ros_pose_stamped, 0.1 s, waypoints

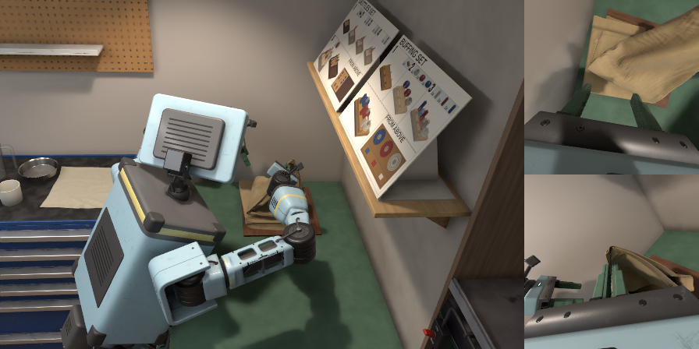R 618 188 263, 60 77 -20, 61 -61 -51, 5. L 534 372 218, 37 -11 -92, -34 -94 -3, 70. Base. Camera -190 -1099 1241, 40 73 -56, 89 -45 4
right_pose: {position: {x: 0.6185, y: 0.1877, z: 0.2625}, orientation: {x: -0.763, y: -0.137, z: -0.471, w: 0.421}}
right_gripper: {position: 0.0046}
left_pose: {position: {x: 0.5337, y: 0.3723, z: 0.2181}, orientation: {x: 0.965, y: -0.174, z: 0.197, w: 0.020}}
left_gripper: {position: 0.0700}
base: {forward: 0.0000, left: 0.0000, turn_left: 0.000}

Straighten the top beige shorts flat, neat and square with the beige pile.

right_pose: {position: {x: 0.6027, y: 0.1902, z: 0.2968}, orientation: {x: -0.727, y: -0.208, z: -0.508, w: 0.413}}
right_gripper: {position: 0.0000}
left_pose: {position: {x: 0.5337, y: 0.3719, z: 0.2184}, orientation: {x: 0.965, y: -0.175, z: 0.195, w: 0.016}}
base: {forward: 0.0000, left: -0.0001, turn_left: 0.000}
